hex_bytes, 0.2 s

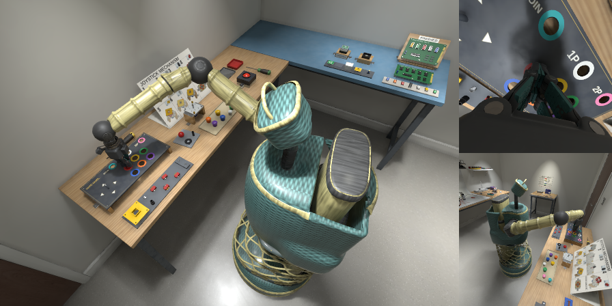R -553 904 657, 0 100 -1, 5 1 100, 0. Base. Camera 980, -4 79 61, 100 5 0

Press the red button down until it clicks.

8018007E5800800800FF5800800800
